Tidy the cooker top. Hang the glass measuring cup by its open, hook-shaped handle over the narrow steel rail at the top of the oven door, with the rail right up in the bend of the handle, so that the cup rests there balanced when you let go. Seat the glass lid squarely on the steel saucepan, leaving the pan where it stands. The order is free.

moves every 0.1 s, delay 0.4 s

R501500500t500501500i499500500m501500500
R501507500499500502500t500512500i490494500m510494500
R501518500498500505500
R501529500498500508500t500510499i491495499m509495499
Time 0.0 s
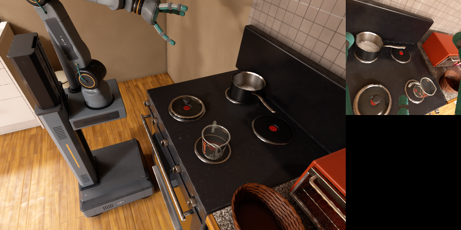C544 R507577467594531487484506401142t500418647i571541647m429541647e371554486

R502535500497500510500t500507499i491495499m509495499
R502539500497500511500t500506500i490495500m510495500
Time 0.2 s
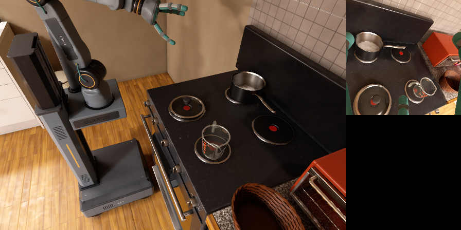C544 R507577467594531487484506401142t500419647i570540647m430540647e371554486

R502540500496500512500t500505500i490494500m510494500
R502540500496500512500t500506500i489494500m511494500
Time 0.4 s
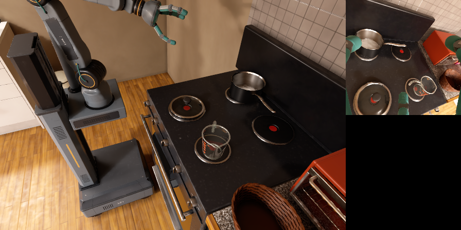C544 R507580467593534486484504401125t500429647i561535647m439535647e371553486

R501539500496500512500t500507500i490494500m510494500
R502540501497500512500t500508500i490494500m510494500
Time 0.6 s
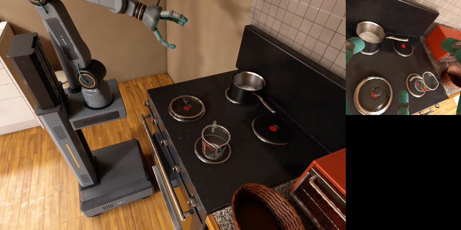C544 R507586467591539486484502401115t500434646i556532646m444532646e373553485

R502540501497501512500t500509500i490494500m510494500
R502540501497501512500t500509500i491494500m509494500
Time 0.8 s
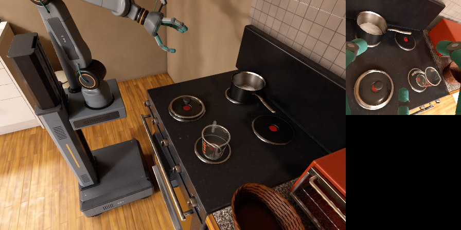C544 R508593467588545485484499401103t500437647i550529647m450529647e375552485

R502540500496500511500t500509500i496497500m504497500
R501540500496500511500t500511500i496498500m504498500
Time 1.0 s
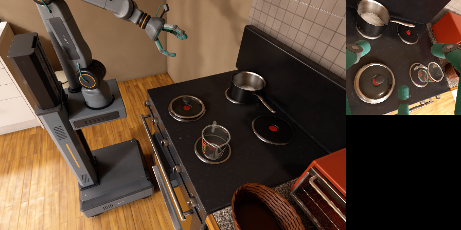C544 R508600467585550484484495401090t500442646i544525647m456525647e377552484

R501540500496500511500t500501500i498499500m502499500
R502539501497500512500t500507499i487493497m513493497
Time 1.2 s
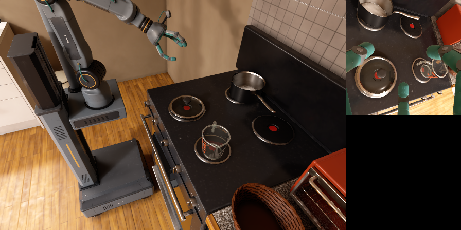C544 R508607467581556483484492402077t500447646i538522647m462522647e381551484

R502540501497500512500t500505500i499500500m501500500
R502540500497500512500t500505500
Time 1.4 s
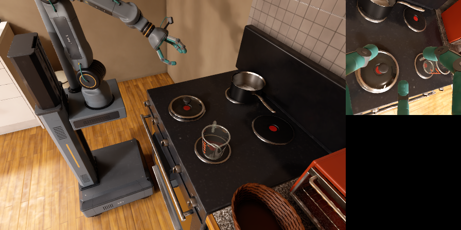C544 R508614467578560481485489402069t500453647i535520647m465520647e384551483

R503540500496500511500t500502500
R504540499496500511500t500501500
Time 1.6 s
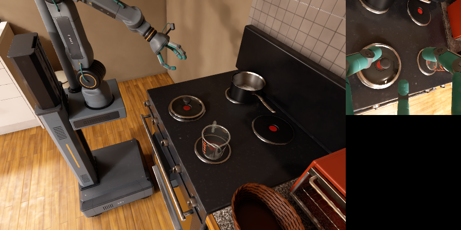C544 R508621467574565480485486402065t500456647i533519647m467519647e388550483

R506539498497500511500
R508539496497500510500
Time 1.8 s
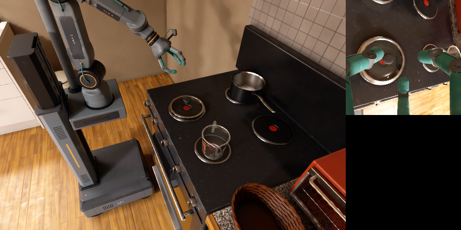C544 R508628467569569479486483402055t500460646i529517646m471517646e393550482

R511538494497500510500
R513537493497500509500
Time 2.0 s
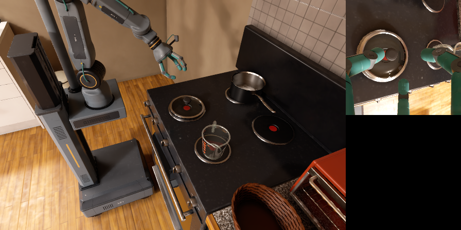C544 R508635467564573477488480403059t500461646i532519647m468519647e399550482

R515534492497500508500
R514529492498500506500
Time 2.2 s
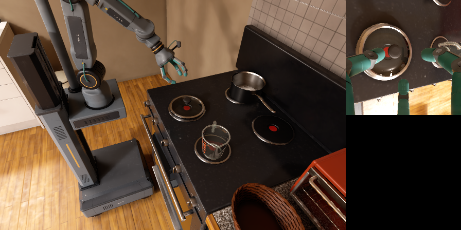C544 R509641466560577476489478403060t500462646i532519647m468519647e405550482

R513523493499500505500
R509515495499500503500
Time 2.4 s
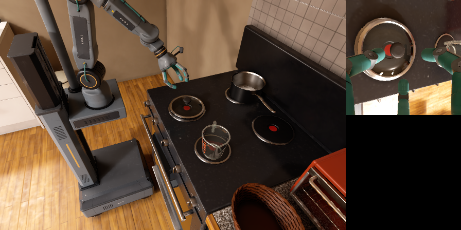C544 R511648465555579474490475404060t500462646i532519647m468519647e412550482

hold
hold
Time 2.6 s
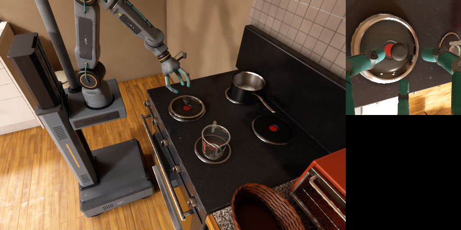C544 R513654464551581473492473404060t500462646i532519647m468519647e419552482

hold
hold
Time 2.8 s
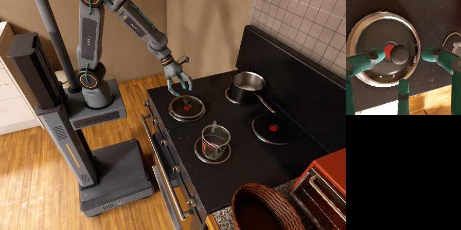C544 R516658463549583472492473404060t500462646i532519647m468519647e425553482

hold
hold
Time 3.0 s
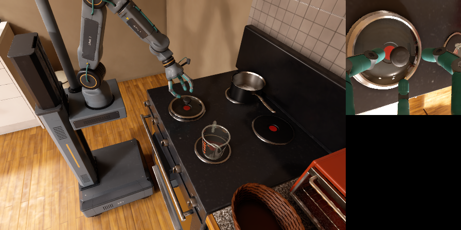C544 R516659463548583472492472404060t500462646i532519647m468519647e428554481

R500499500
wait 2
R504505496
R508512493500501500500
R512519490
R514522489
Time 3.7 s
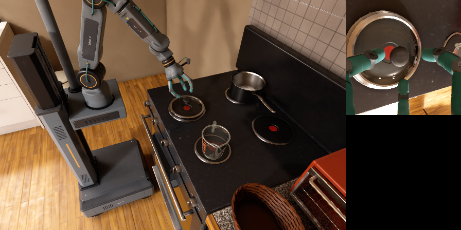C544 R516659463548583472492472404060t500462646i532519647m468519647e428554481

R512520490
R509515492
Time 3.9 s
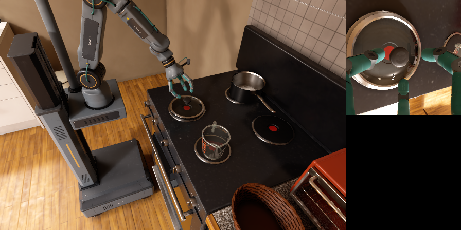C544 R517660462548583472492472404060t500462646i532519647m468519647e428554481

R506508495
hold
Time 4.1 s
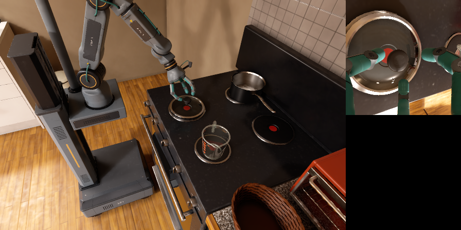C544 R519663460548583471492472404060t500462646i532519647m468519647e432555481

R501501499
hold
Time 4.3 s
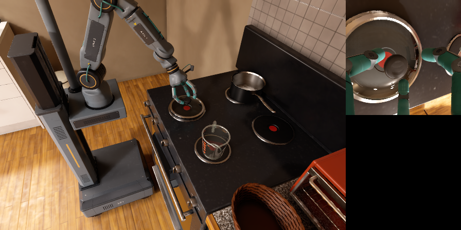C544 R521667459548583471492472404060t500462646i532519647m468519647e436557480

hold
hold
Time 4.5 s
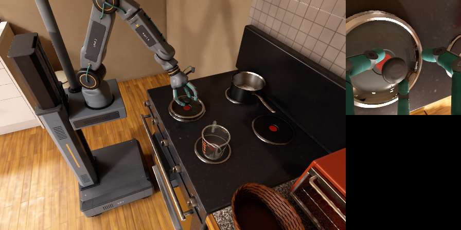C544 R522668458548583471492472404060t500462646i532519647m468519647e439558479

Rt500511500i490494500m510494500
hold
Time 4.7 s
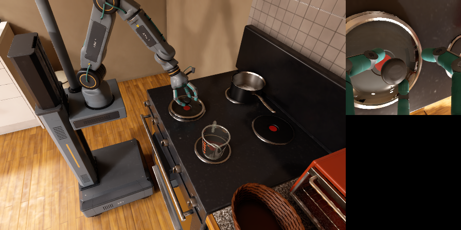C544 R522668458548583471492472404060t500462646i532519647m468519647e439558479

Rt500512500i489494500m511494500
Rt500501500i499499499m501499499
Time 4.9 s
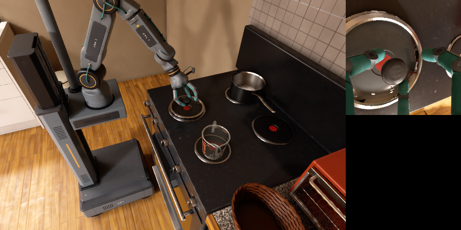C544 R522669458548583471491472404060t500462646i532519647m468519647e439558479

Rt500505498i495497497m507495496
Rt500510495i489493494m514490492
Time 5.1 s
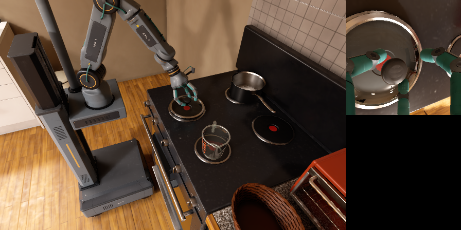C544 R522669458548583471492472404049t500468646i528517647m472517647e439558479

Rt500513495i486492493m517489492
Rt500514495i488493495m517487492
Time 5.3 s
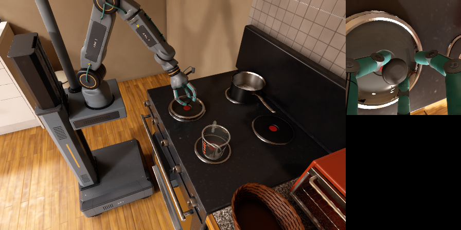C544 R522669458548583471492472404040t500471647i522513647m475516648e439558479

hold
Ri498499500m514485493
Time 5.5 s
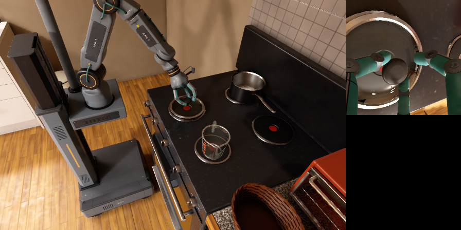C544 R522669458548583471492472404039t500471647i521512645m475515646e439558479

Rt500513495m514484493
hold
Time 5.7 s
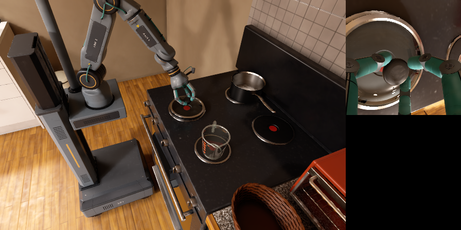C544 R522669458548583471492472404029t500473646i511507641m478517645e439558479

Rm513483492
hold
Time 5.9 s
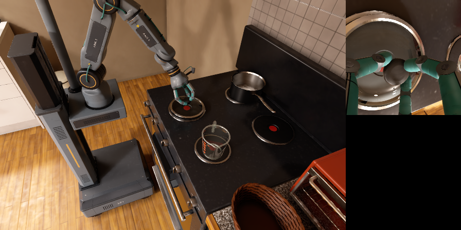C544 R522669458548583471491472404027t500473646i508505640m479517646e439558479

R499498500
R499494500i499500499m512482492e499495500
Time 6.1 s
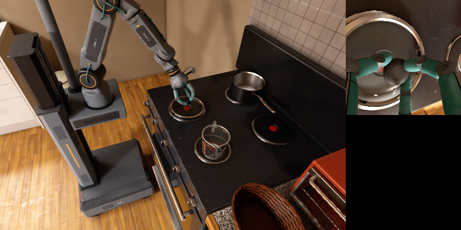C544 R522669458548583471492472404027t500473646i508505640m479517646e439558479

R499486500e500487500
R500477500e500478500
R500469500e498472500
R500465500i500501500m512481492e496470500
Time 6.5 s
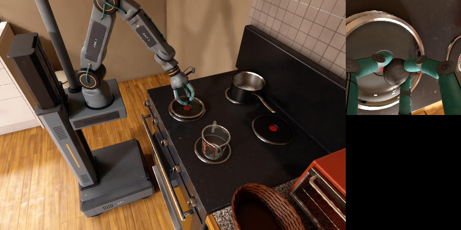C544 R522669458548583471492472404027t500473646i508505640m479517646e439558479

R499465500e495470501
R499469500i500500501e497472500
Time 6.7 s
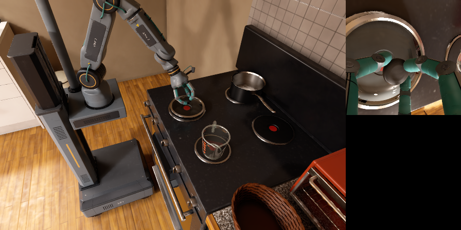C544 R522667458548583471492472404026t500473646i508505639m478516646e439557479

R499472500e499473500
R499475500e502474500
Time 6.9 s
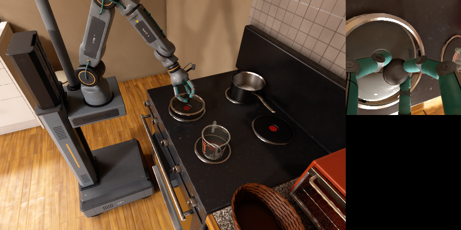C544 R522663458548583471492472404026t500473646i508505639m478516646e439553479

R499481500e504477500
hold
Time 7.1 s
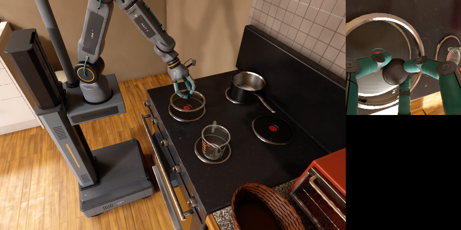C544 R522657458548583471492472404027t500472646i508505639m478515646e438548479

hold
hold
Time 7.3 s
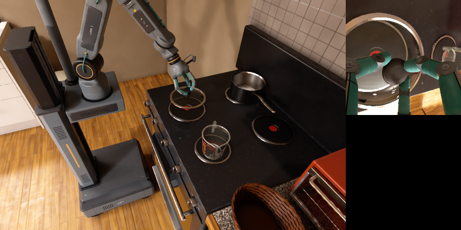C544 R522652458548583471492472404027t500472646i508505640m478515646e438543479

hold
R508495503500499500500
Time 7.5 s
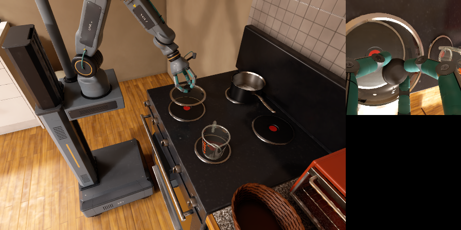C544 R522648458548583471492472404027t500472646i508505640m478515646e438539479

R518491507500497500500
R531486511500494500500
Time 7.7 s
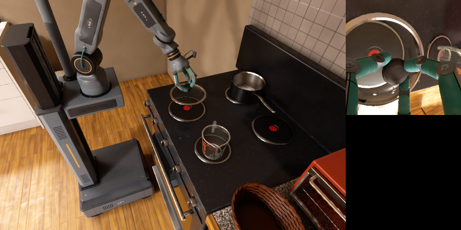C544 R522648458548583471492472404027t500472646i508505640m478515646e439537479

R540483514500492500500
R549479517501490500500m512481492
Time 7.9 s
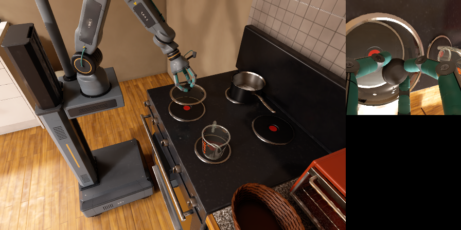C544 R522648458548583471492472404027t500472646i508505640m478515646e439537479

R556478520501489500500
R562480522500487500500
